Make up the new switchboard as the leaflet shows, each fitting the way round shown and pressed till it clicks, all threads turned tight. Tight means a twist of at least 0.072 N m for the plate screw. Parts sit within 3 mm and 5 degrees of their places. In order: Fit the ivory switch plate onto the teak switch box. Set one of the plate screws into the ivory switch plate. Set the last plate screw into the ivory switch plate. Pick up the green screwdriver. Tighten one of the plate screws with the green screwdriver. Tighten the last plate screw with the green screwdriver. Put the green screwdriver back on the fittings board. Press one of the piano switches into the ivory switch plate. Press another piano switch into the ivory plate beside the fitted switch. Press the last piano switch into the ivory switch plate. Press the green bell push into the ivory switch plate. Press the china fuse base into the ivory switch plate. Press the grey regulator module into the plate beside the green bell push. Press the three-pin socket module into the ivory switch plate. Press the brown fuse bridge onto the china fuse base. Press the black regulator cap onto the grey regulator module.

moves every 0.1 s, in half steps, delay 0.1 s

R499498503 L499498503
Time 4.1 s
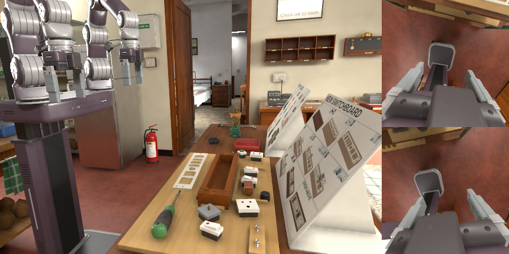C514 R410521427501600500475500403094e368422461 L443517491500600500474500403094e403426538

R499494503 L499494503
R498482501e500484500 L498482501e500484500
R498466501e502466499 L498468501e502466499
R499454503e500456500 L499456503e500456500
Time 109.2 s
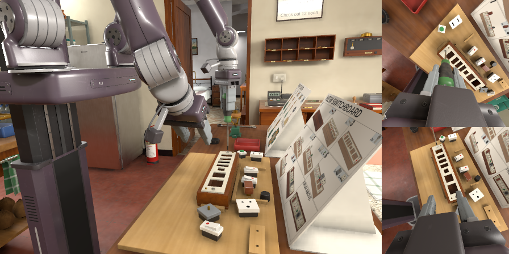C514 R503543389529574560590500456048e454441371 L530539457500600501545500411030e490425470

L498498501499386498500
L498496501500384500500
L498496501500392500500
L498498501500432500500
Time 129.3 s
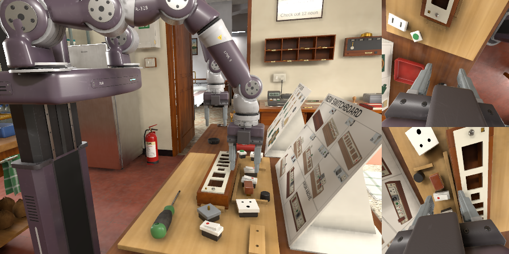C514 R538574413499600499406499533057e491468407 L522560485500600500401500512059e496437486

hold
R499498498
R499498498
hold
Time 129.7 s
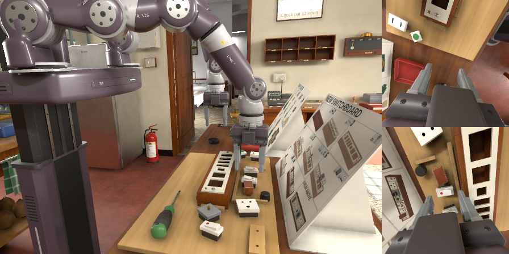C514 R540575414500600500406500534057e491468407 L522560485500600500401500512059e496437486

R497500499500500500497
R497514499
R499532498
R499538498
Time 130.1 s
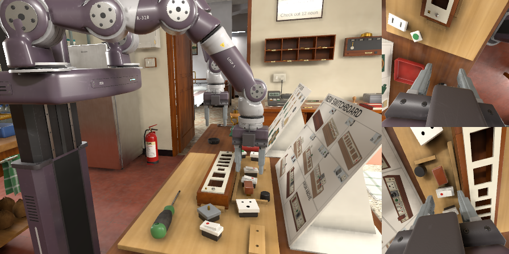C514 R540578414500600500406500533054e491472407 L522560485500600500401500512059e496437486

R497534499502500499500
R497520499
hold
hold
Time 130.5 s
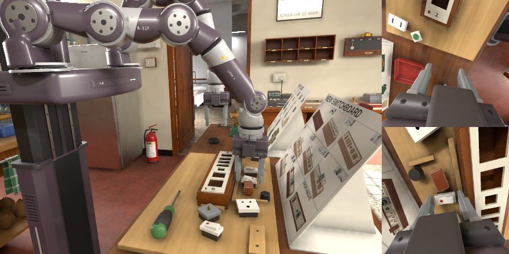C514 R540583414500600500406500534054e491477407 L522560485500600500401500512059e496437486

hold
hold
R497498499500500500460
R497498499500500500460
R497498499500500500460
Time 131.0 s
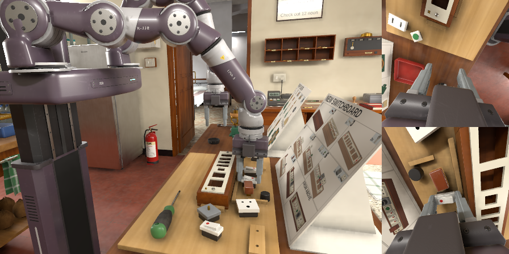C514 R540583414500600500406500534043e491477407 L522560485500600500401500512059e496437486

R497498499500500500490
R497498499500500500490
R497498499500500500490
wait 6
R498498497
R497498495
hold
hold
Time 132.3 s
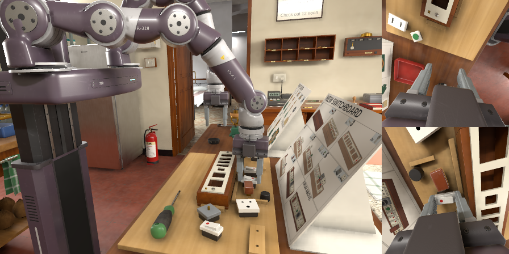C514 R540583413500600500406500534043e491477407 L522560485500600500401500512059e496437486

R497498499
R497496499
R497478499
R497458499500496500500
R492442507502470499500
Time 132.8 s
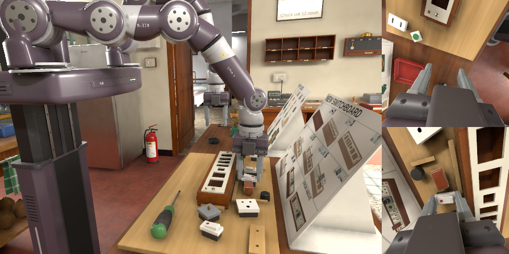C514 R540579413500600500405500532043e491473407 L523560485500600500401500512059e496437486

R487438514503440501500
R483454519503418501500
R482478522503408501500
R481492523503406501500
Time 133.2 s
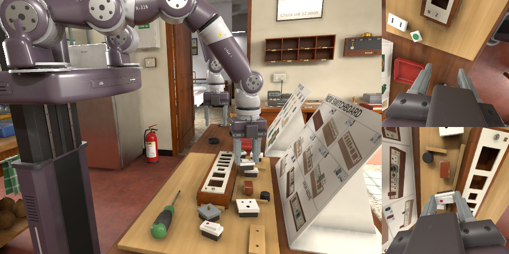C514 R537570417500600502403501477043e490462409 L522560485500600500401500512059e496437486

R482494522503406501500
R482494522503406498500
R482492522503404498500
R480492521503404498500
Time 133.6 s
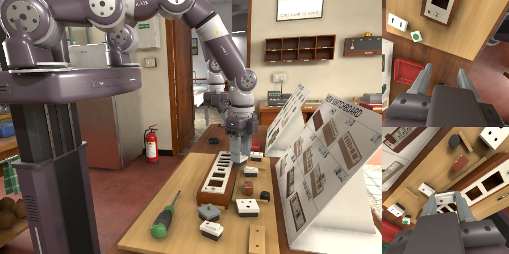C514 R534569422500600503435502424043e489460411 L523560485500600500401500512059e496437486

R480492521503406498500
R481494523505406497500
R482494522505404497500
R482492522504404495500
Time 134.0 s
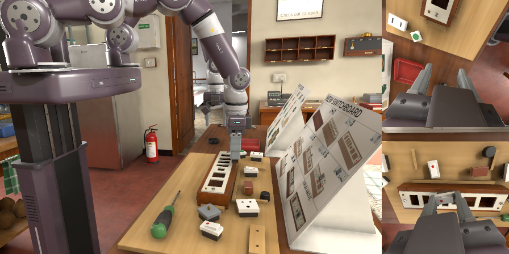C514 R530568427499600506510506401043e488457414 L522560485500600500401500512059e496437486

R480492521504406495500
R481494520504406495500
R482494522503406494500
R482496522503410494500
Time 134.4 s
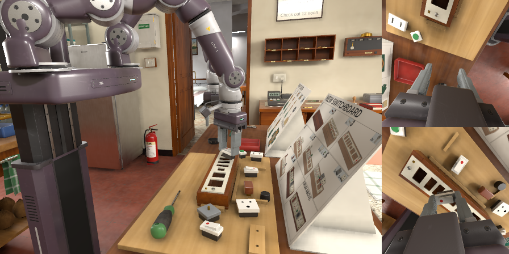C514 R527567432499600507567506426043e487455416 L522560485500600500401500512059e496437486

R483500519504418495500
R488512511502444496500
R492520507501470497500
R495516503502488499500
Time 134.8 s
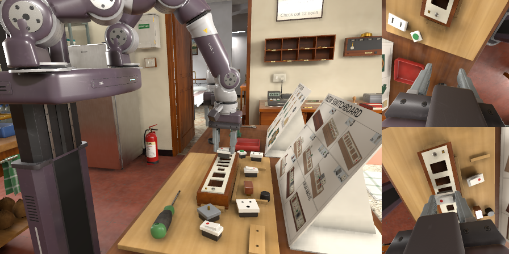C514 R524569436498600508595504470043e486456419 L522560485500600500401500512059e496437486

hold
hold
hold
R496504498499498498500
R495508498
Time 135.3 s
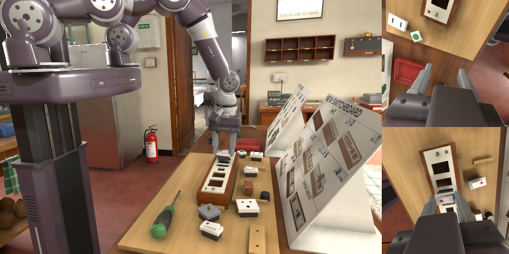C514 R524570436498600509596504471043e487457419 L522560485500600500401500512059e496437486

R497508499500498500500
R498506497
R500504496
R500502496
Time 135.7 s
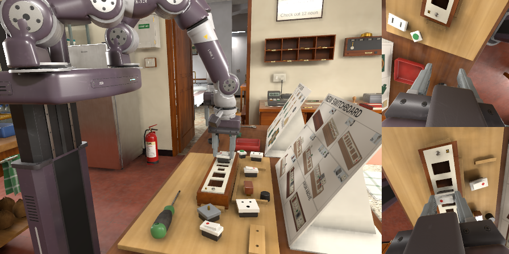C514 R524572436498600508596504472043e487459419 L523560485500600500401500512059e496437486

R502500495499500498500
R500502496496500498500
R496504498490500499500
R496508500486500496500
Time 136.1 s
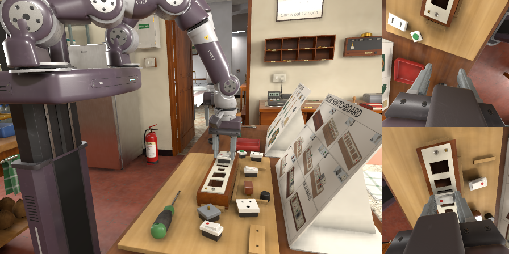C514 R525573435499600507596503472043e487459419 L522560485500600500401500512059e496437486

R496506500
R496502500497500499500
hold
hold
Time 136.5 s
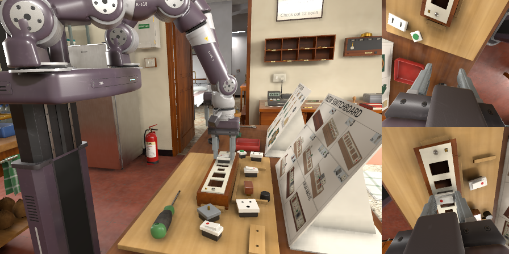C514 R524574435500600501596500472043e486460422 L522560485500600500401500512059e496438486

R497514499
R497526499
R496530498 L499498498
R496530498
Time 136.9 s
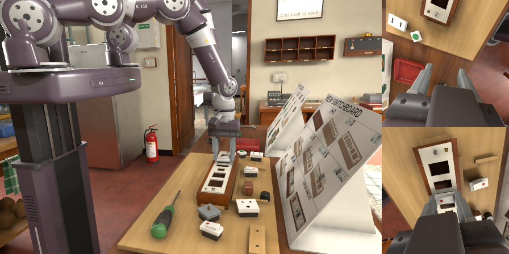C514 R525575435500600500596500472043e487462422 L522560485500600500401500512059e496438486

hold
hold
R496510498
R496502498
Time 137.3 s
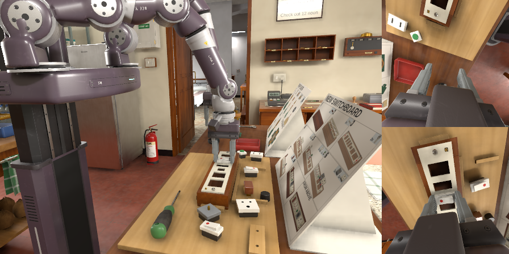C514 R525576435501600501596499472043e487463422 L522560485500600500401500512059e496438486

R496500498
hold
hold
hold
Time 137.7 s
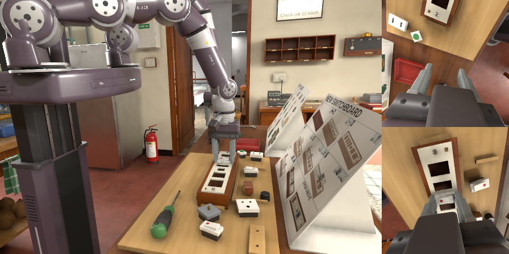C514 R525576435501600501596499472043e487462422 L523560485500600500401500512059e496437486

R497500499498500501512 L507504475
R496496498 L517510449
R496480493 L531516420
R495464482500502500500 L537520399
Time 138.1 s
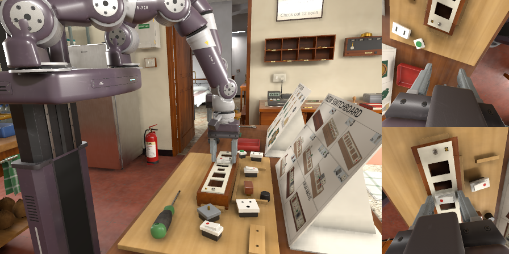C514 R524575435500600500596500472055e486461422 L527563475500600500401499512059e498441479

R487470448500506500500 L541522389
R477486412501510502500 L542522387
R474498393501514502500 L543522386
R473502391500514500500 L543522386
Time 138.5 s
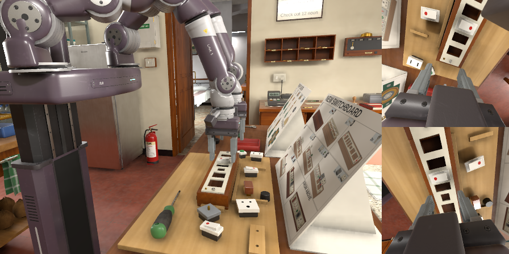C514 R521571419500600501594500465055e487453411 L536568451499600501401499512059e501451464

R473504391500514500500 L540524392
R474504393498514501503 L536524401
R473506391498514501500 L523526432
R476506392499514498500 L513528465
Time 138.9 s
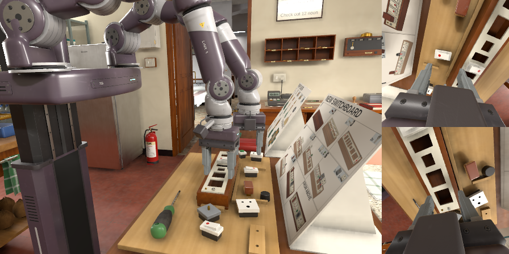C514 R515573395500600501590500456058e488451395 L543574431499600501401499512059e503463453

R471506392498512501500 L504518486
R472504394498512501500 L501504497
R475504399498514501500
R478504409497512499500
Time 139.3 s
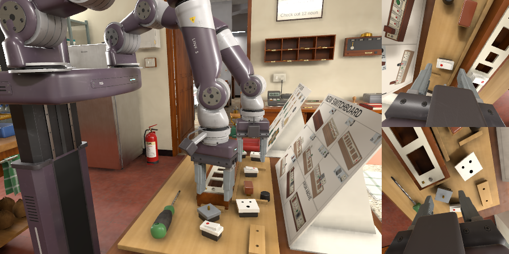C514 R510574374500600501586501448058e486451381 L544577430500600500401500512059e503466452

R483504429497508499500
R489502453498506501500
R494500478
hold
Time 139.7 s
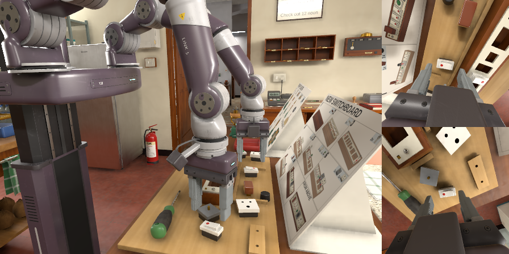C514 R507575361500600500582501443058e483453369 L544576429500600500401500512059e503466452

hold
hold
hold
hold
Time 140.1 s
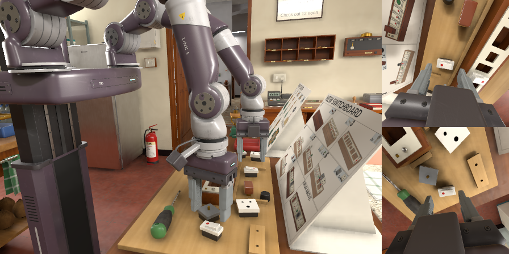C514 R507575361500600500582500443058e483453370 L544576430500600500401500512059e503466452

R499498503
hold
R499498503
hold
hold
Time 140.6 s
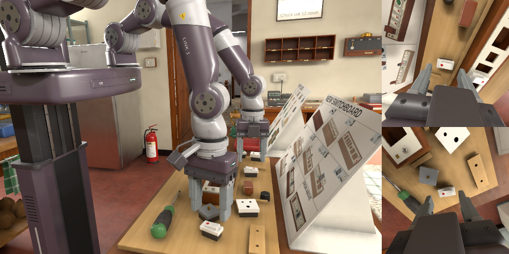C514 R508575361500600500582500443058e484453370 L544576430500600500401500512059e503466452

L498516501500500500495
L498534501
L498540501
L498534501
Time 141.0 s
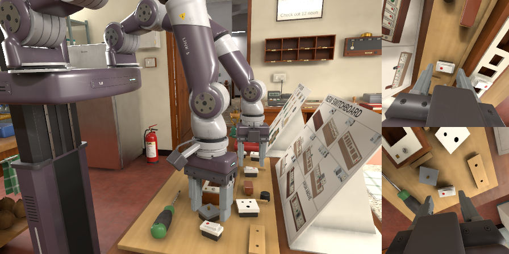C514 R508575361500600500582500443058e484453370 L544583429499600500401499512054e504472452

L498518501499500498500
L498504501
hold
hold
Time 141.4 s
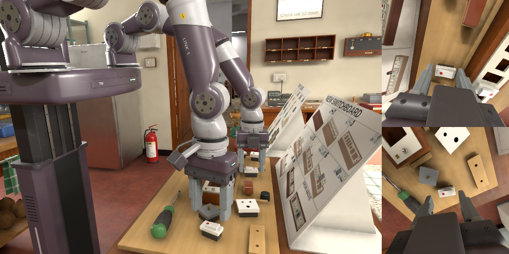C514 R508575361500600500582500443058e484453370 L544585429500600500401500512054e504474452

L498498501500500500460
L498498501500500500460
L498498501500500500460
L499498503500500500490
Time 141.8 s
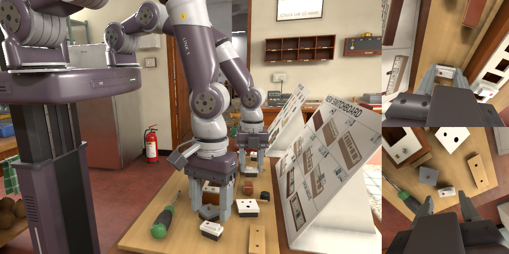C514 R508575361500600500582500443058e484453370 L544585429500600500401500512043e504475452

L499498503500500500490
L498498501500500500490
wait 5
L497476502
L497450502499498498500
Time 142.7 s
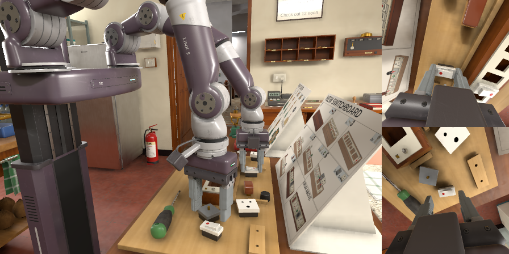C514 R508575361500600500582500443058e484453370 L544584429500600500401500512043e503473452

L495426503500484500500
L489414509501464502500
L484436512501438502500
L478468515503416501500
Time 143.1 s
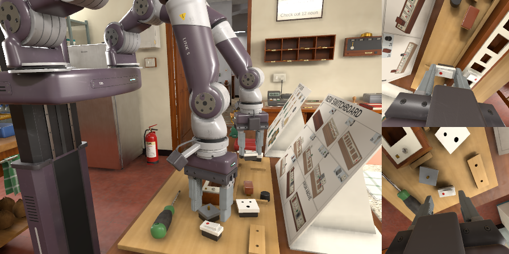C514 R507575361500600500582500443058e484453370 L542569431501600500401501485043e501458453

L477488516503406501500
L476494514503404501500
L477496513502404499500
L478496515503404498500
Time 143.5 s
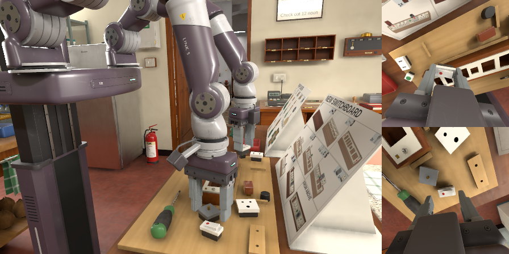C514 R508575361500600500582500443058e484453370 L537567433500600502435502424043e499454453

L477496516503404498500
L477496516503404498500
L476496514502406496500
L477496513502406496500
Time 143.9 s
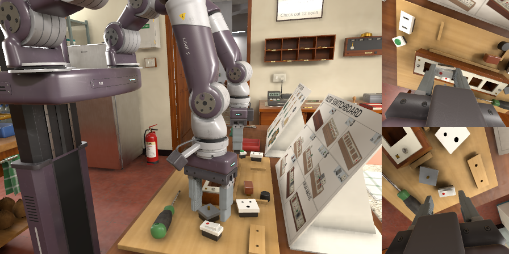C514 R508575361500600500582500443058e484453370 L533566436499600505502505400043e498451454

L477496516502404496500
L478496515504404495500
L478496515504404495500
L478498515503406494500
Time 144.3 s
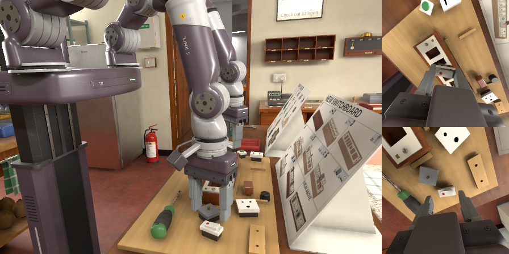C514 R508575361500600500582500443058e484453370 L528566439498600507568506427043e496449454

L480506514503416494500
L481516511502430496500
L488526507501456497500
L494530506501480497500
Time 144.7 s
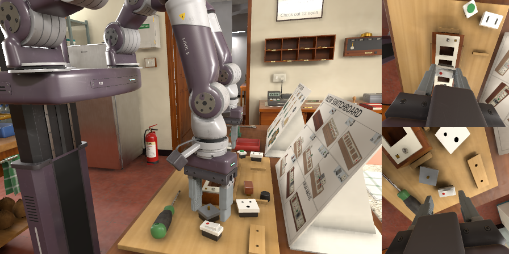C514 R508575361500600500582500443058e484453370 L525568441498600508594504467043e495450455

L498520504
hold
hold
hold
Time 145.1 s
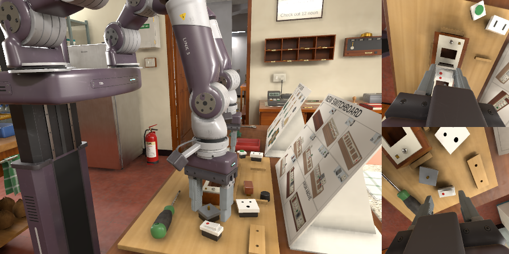C514 R508575361500600500582500443058e484453370 L525572442499600508596504472043e496453454

L497502502
L497506502
L498508501
L500506500
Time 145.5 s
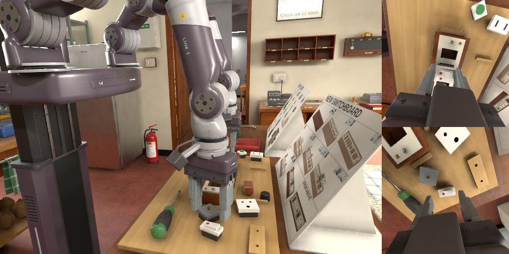C514 R508575361500600500582500443058e484453370 L525574442498600508596504472043e496454454

L499504498
L500502496498500501500
L500502496
L501504497495500498500
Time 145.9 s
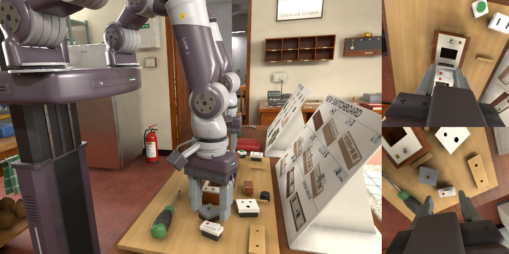C514 R508575361500600500582500443058e484453370 L525574441498600508596504472043e497455454

L500506500487502498500
L498508504485502497500
hold
L497502502497500499500
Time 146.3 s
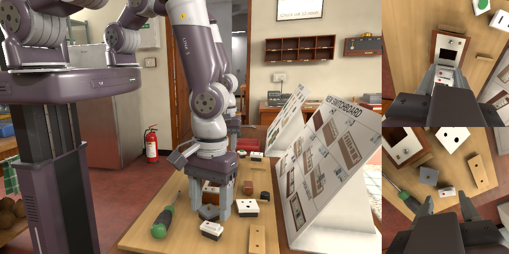C514 R508575361500600500582500443058e484453370 L525575441500600500596500471043e497455456

hold
hold
L497514502
L498528501
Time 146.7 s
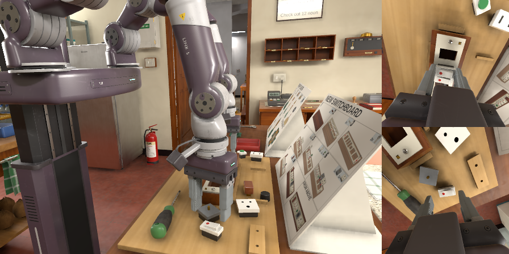C514 R508575361500600500582500443058e484453370 L525576441500600500596500471043e498456456

L498528501
L497526502
L497522502
L497520502
